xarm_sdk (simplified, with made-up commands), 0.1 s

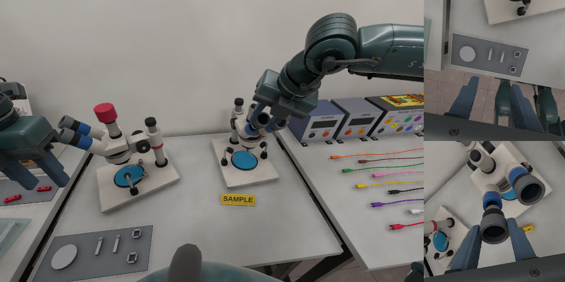R 464 -176 1053, 45 14 -88, -31 -90 -30, 36. L 340 261 1041, 0 -1 -100, -2 -100 1, 44. Base. Camera 113 -10 1302, 75 -9 -65, -12 -99 0
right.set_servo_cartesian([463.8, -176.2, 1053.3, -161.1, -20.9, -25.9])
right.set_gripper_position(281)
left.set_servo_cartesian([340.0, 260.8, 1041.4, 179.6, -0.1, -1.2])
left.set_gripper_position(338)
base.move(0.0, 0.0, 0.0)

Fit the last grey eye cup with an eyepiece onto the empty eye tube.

right.set_servo_cartesian([466.8, -176.6, 1050.3, -161.1, -20.9, -25.9])
right.set_gripper_position(205)
left.set_servo_cartesian([339.7, 260.9, 1041.3, 179.6, -0.1, -1.2])
